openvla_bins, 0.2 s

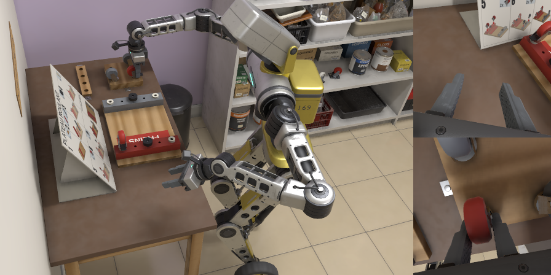R -298 -278 2110, -8 71 70, -31 -69 66, 26. L -118 129 1577, -80 23 55, 29 -65 70, 50. Base. Camera 2169, 8 -71 -70

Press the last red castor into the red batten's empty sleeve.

128 128 128 128 128 128 0 128 128 128 128 128 128 115 128 128 128
